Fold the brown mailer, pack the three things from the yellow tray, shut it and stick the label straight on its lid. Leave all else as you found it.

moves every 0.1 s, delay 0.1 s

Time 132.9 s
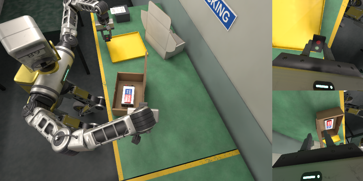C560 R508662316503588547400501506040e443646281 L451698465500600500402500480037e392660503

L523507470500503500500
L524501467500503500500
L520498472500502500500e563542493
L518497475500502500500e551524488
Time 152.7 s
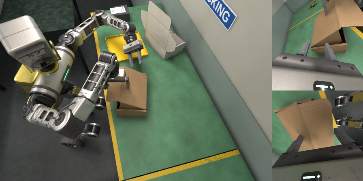C560 R476683361511599500401511505110e444636294 L504685397520548415416554511033e442677492

R495492525500500486500e493483518 L535513489517499520500
R494496526500500487500 L533513488517499520500
R494501525500500488500 L529518483516499518500
R495506523500500489500 L525525477514499515500
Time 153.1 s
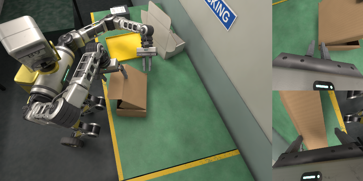C560 R474679372533594498406533505110e441628302 L519691391501572431404521520020e462670471

R499514515500500492500 L517533473510499510500
R503521507500500495500 L508535472506499506500
R504520503500500497500 L499527480503499503500
R504514501 L492516490e500502503
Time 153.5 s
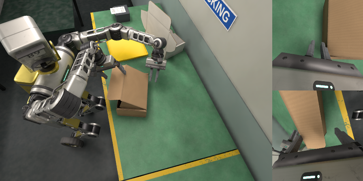C560 R473685379545589498411546505110e442627309 L526703380488581443402501521020e472670449

R509507500 L491509496e499500507
R518504499
R526505499500499501500
R531508498500499502500e507510500
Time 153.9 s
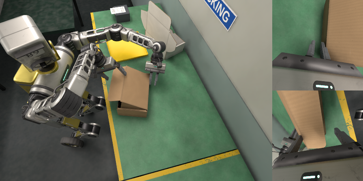C560 R474686379548588497413548506108e442627310 L526706379490582443402501519019e472670449

R535513498500499506500
R537518498501498510500 L488507496501504502500
R493498502500499500500 L511501503499497498500
hold
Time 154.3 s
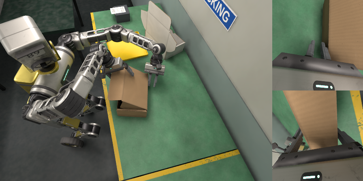C560 R486689378545589496411546506110e445631310 L524708378488582444402499520020e472671449

hold
L502502499
hold
R498496500 L499499500
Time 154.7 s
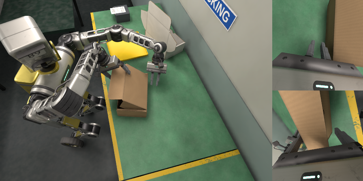C560 R480684379550586496414550506110e442627310 L528707379492581443401502517020e472671449

R494480499501500503500 L498500499500501500500
R489462499501499505500e489489495 L496501498501501501500
R491455499500499506500e488488498 L494501498501502501500
R498459499500499506490e493492503 L494501498
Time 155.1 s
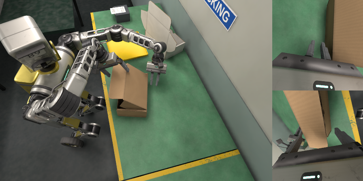C560 R478678379548588497412548506110e440625309 L527706379491581443402502517020e472671448

R508477499500500506500e500499504 L495502498500502500500
R515495499500500505465 L496501498
R515508500500500504500 L497501499500501501500
R511514500 L498501499
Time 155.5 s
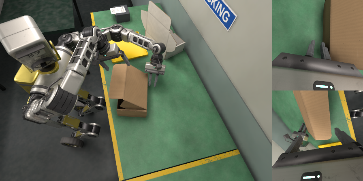C560 R479665378539592498408539505110e439624310 L525707378489582444402501520020e472671449

R506510500500500501500
hold
hold
R500500500
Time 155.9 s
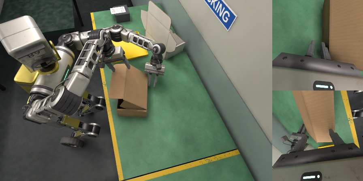C560 R482668378537593498407537505075e441626311 L524707377488582444402500521020e472671449

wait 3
L499500500
L499499500
hold
hold
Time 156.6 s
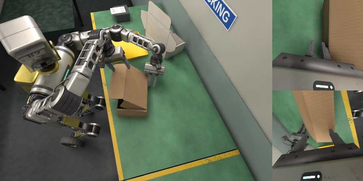C560 R482668378537593498407537505075e441626311 L524707377488582444402500521020e472671449

L500500500
hold
R500502500
R501509500500500501500
R502517499500500502500
R503522499500500502500
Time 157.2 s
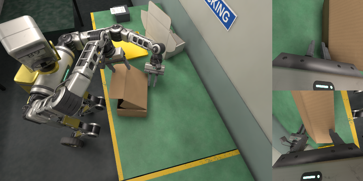C560 R483671378536593498407536505075e442627311 L524707377488582444402500521020e472671449

R505522500500500502500
R509519500501499502500e506508500
R512516500501499502495
R513513499500500502500
